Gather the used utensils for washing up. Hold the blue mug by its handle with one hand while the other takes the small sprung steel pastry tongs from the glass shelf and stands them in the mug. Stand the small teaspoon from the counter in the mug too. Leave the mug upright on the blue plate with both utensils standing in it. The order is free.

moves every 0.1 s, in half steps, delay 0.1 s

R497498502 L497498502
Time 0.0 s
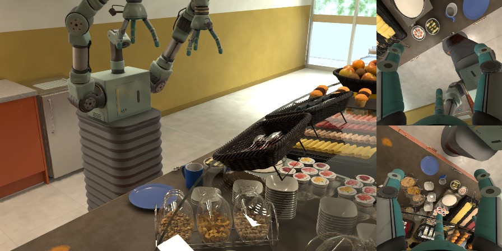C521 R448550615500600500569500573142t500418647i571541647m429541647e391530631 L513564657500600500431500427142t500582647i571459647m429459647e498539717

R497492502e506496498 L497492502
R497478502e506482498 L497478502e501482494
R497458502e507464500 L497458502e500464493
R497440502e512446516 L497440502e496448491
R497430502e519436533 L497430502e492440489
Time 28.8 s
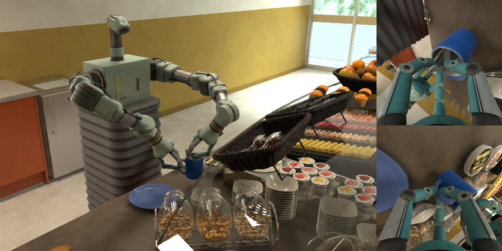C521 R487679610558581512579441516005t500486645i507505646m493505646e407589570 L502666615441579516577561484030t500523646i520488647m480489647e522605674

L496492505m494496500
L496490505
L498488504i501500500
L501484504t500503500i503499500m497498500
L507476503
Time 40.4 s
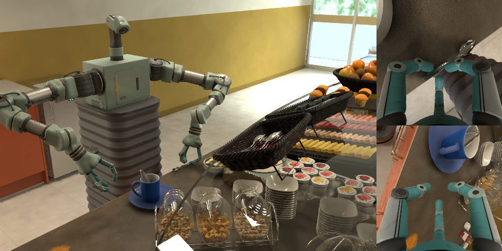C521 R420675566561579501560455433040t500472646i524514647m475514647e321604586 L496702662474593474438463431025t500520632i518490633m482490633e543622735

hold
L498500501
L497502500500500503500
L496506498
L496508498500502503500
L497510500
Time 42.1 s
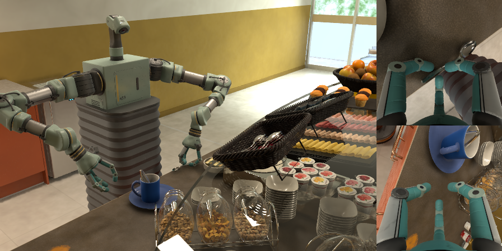C521 R420675566561579501560455433040t500472646i524514647m475514647e321604586 L495704662472593474438462431025t500521632i518490633m482490633e543623734

L500502503t500495500i495502500
L501502504i495503500m504503500
Lt500496500i495503500m504503500
L502500506t500496500i496502500m504503500
L502500506i496502500m505502500
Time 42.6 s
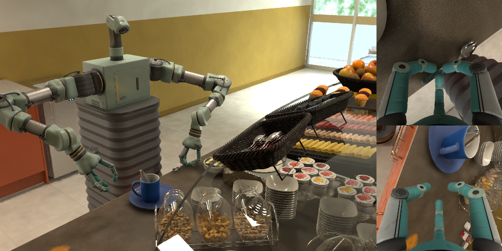C521 R420675566561579501560455433040t500472646i524514647m475514647e321604586 L495704662472593474438462431012t500514632i511494633m488493633e543623734

L502500506t500496501i495502500m501500500
Lt500496501i496502500
Lt500496501i496502500
L502502503t500496501i500500499
L501502504t500496501i501500500
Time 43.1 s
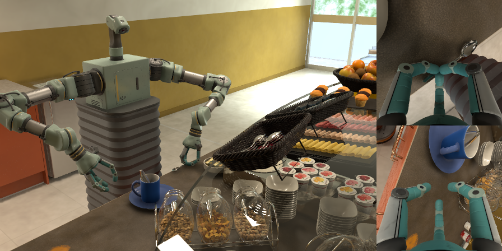C521 R420675566561579501560455433040t500472646i524514647m475514647e321604586 L496704662472592474438462431004t500508632i507496633m488494633e543623735

Lt500500501i499501499m501500499
Lt500500499i495503497m504502497
Lt500499499i493504496m506503497
hold
hold
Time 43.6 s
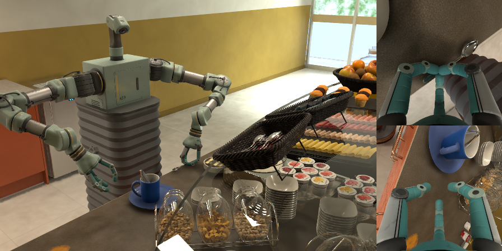C521 R420675566561579501560455433040t500472646i524514647m475514647e321604586 L496705662472593474438462431002t500507631i507496633m489495632e543623735

L500498503
L500496500
L502492499
L503486498t500498499
L506478495
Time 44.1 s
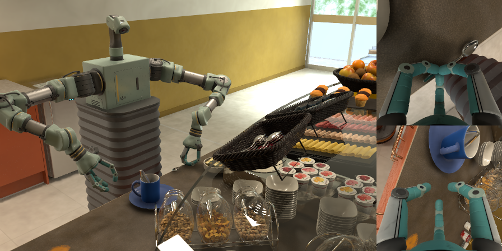C521 R420675566561579501560455433040t500472646i524514647m475514647e321604586 L496704662472593474438462431002t500507632i507496633m489495633e543623735

L507470493
L511462485
L514456478
L516450471
L516450471
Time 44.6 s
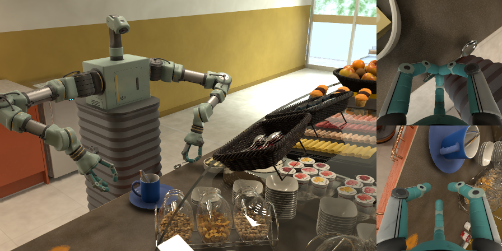C521 R420675566561579501560455433040t500472646i524514647m475514647e321604586 L498697658472593474438462431002t500507632i507496633m489495633e544618733

L514456475
L510468483
hold
L502490499
hold
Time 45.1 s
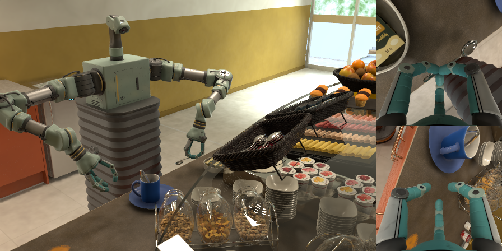C521 R420675566561579501560455433040t500472646i524514647m475514647e321604586 L500691654472593474438462431002t500507632i507496633m489495633e544615731

hold
hold
L498486497501496502500
L493474490502488506500
L485450476505472511500
L481434467510456520500
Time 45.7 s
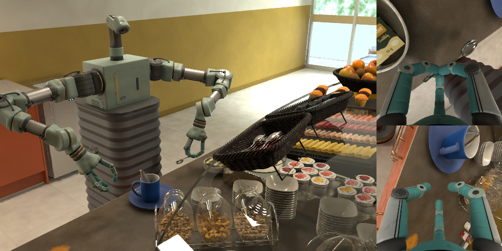C521 R420675566561579501560455433040t500472646i524514647m475514647e321604586 L499688653471592474443462427002t500507632i507496633m489495633e544614730

L475418459514438527500
L476412456518426532500
L473410456520420535500e499478468
L473410456521420536500
L473412453523420538500
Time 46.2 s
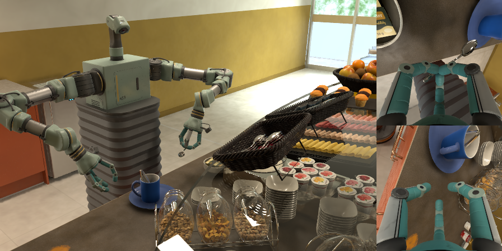C521 R420675566561579501560455433040t500472646i524514647m475514647e321604586 L494671644467589470491465407002t500507632i507496633m489495633e544610725

L470418448524420540500
L467428440526420540500
L461440432528420542500
L458452424528422542500
L454460420529422543500
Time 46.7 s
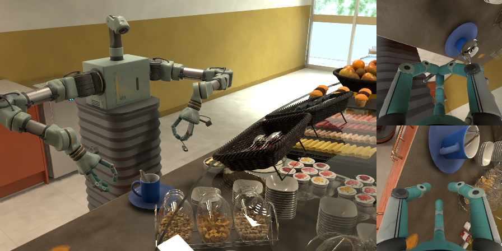C521 R420675566561579501560455433040t500472646i524514647m475514647e321604586 L487658631461585465549488414002t500507632i507496633m489495633e543609714

L453464418529424543500
L452464416530424545500
L452464416532424544500
L452464416533426545500
L452466416534426547500
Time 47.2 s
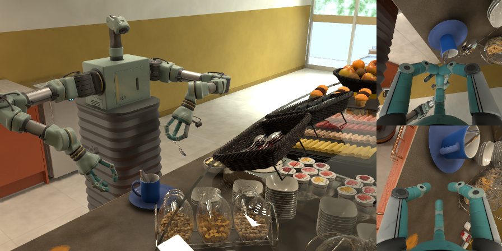C521 R420675566561579501560455433040t500472646i524514647m475514647e321604586 L478651613455580461584524451002t500507632i507496633m489495633e537612698

L452466416534428547500
L452468416535428549500
L452470416535430549500
L452478416536430550500
L452488416538432549500
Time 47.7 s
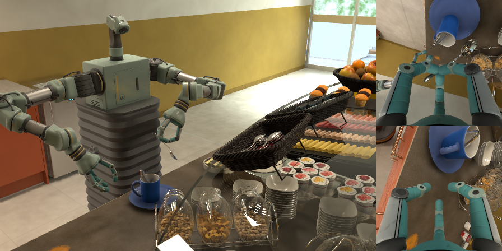C521 R420675566561579501560455433040t500472646i524514647m475514647e321604586 L468645596449575457581558504002t500507632i507496633m489495633e528616683

L451498415539434551500
L450506413538436549500
L447510410534446544500
L447512410527456535500
L453508421516472523500
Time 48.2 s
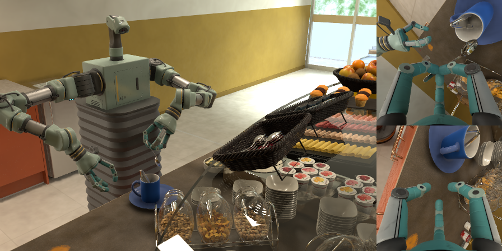C521 R420675566561579501560455433040t500472646i524514647m475514647e321604586 L458646577445569454549572549002t500507632i507496633m489495633e514621669

L464508440508484511500
L477502465
hold
hold
hold
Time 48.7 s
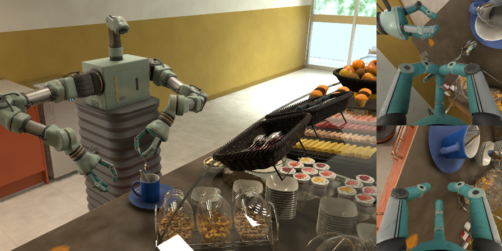C521 R420675566561579501560455433040t500472646i524514647m475514647e321604586 L453647569444568452542572555002t500507632i507496633m489495633e507621663

hold
hold
L499504506
L501512509
L503526515
L505538521
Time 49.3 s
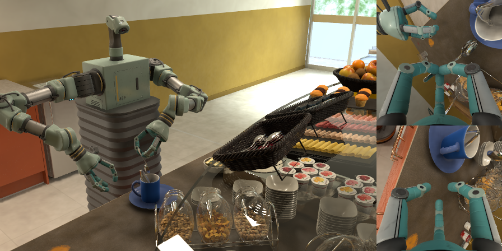C521 R420675566561579501560455433040t500472646i524514647m475514647e321604586 L453649569445568452542572555002t500507632i507496633m489495633e507622664

L506550525
L508560529
L512568531
L513574532
L512572531
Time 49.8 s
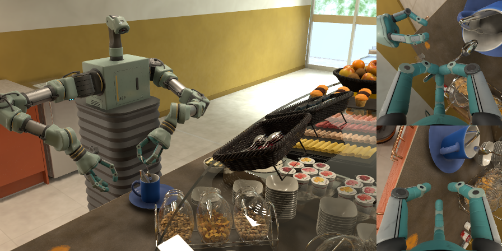C521 R420675566561579501560455433040t500472646i524514647m475514647e321604586 L454660573445568452542572555002t500507632i507496633m489495633e509631669

L511564529
L509552526
L508542521
L506530515
L504520512
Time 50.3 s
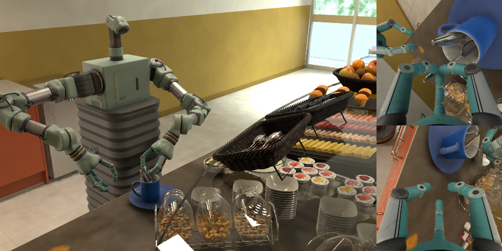C521 R420675566561579501560455433040t500472646i524514647m475514647e321604586 L457672578444568452542572555002t500507632i507496633m489495633e511638674

hold
L501502504499500498500
hold
hold
hold
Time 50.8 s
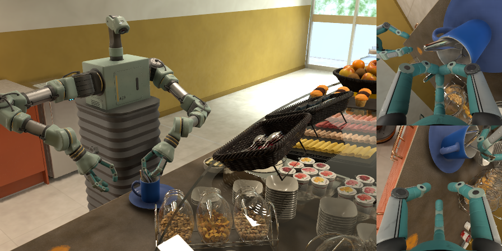C521 R420675566561579501560455433040t500472646i524514647m475514647e321604586 L457674578445568452542572555002t500507632i507496633m489495633e511639674

L500494503i494503496
L501490504t500500499i497501497m504501497
L501486504t500505501i502498499m501499499
L501486504t500506501i503497500m500499500
L501486504t500509501i507495500m496496500
L501486504i507495500m495496500
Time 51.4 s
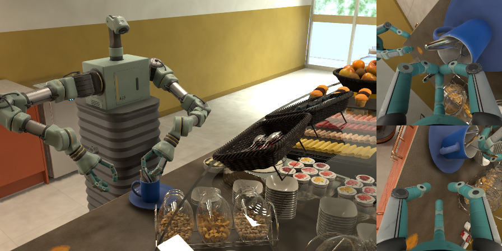C521 R420675566561579501560455433040t500472646i524514647m475514647e321604586 L457673579445568452542572555007t500512632i510494633m489494632e511638674

L502480506i505497500m496497500
L503476508i502499500m498499500
L504470509
L507468513t500504500i503499500m497498500
L515460517t500506500i505497500m495497500
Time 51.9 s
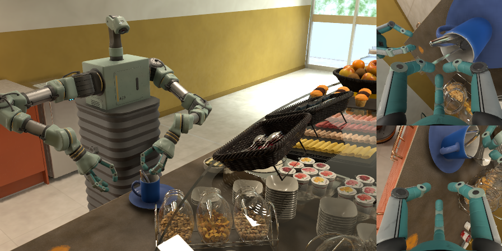C521 R420675566561579501560455433040t500472646i524514647m475514647e321604586 L458669579445568452542572555019t500517632i515491633m485491633e513636674

L521452522
L529442531
L534438537
L536438553
L536438570
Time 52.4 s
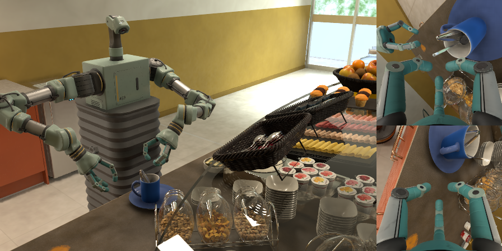C521 R420675566561579501560455433040t500472646i524514647m475514647e321604586 L463659584445568452542572555030t500523632i520488633m480488633e519631679

L535442593
L535444610
L535448620
L531452618
L526460597
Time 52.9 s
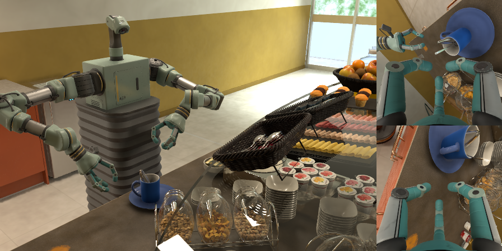C521 R420675566561579501560455433040t500472646i524514647m475514647e321604586 L470649603445568452542573555030t500523632i520488633m480488633e532627695

L517472572
L509482543
hold
hold
hold
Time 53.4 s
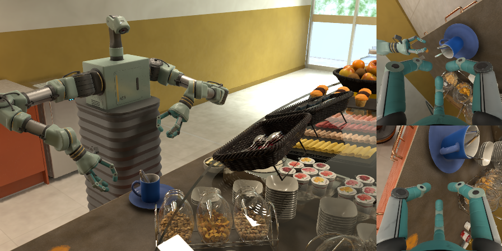C521 R420675566561579501560455433040t500472646i524514647m475514647e321604586 L473644614445568452542572555030t500523632i520488633m480488633e535626702

hold
hold
hold
hold
hold
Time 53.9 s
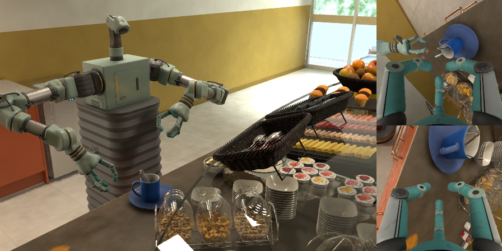C521 R420675566561579501560455433040t500472646i524514647m475514647e321604586 L473644614445568452542572555030t500523632i520488633m480488633e536626702

hold
hold
hold
hold
hold
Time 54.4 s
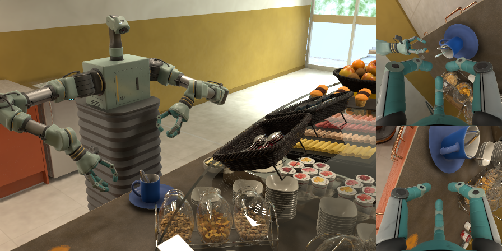C521 R420675566561579501560455433040t500472646i524514647m475514647e321604586 L473644614445568452542572555030t500523632i520488633m480488633e535626702

done
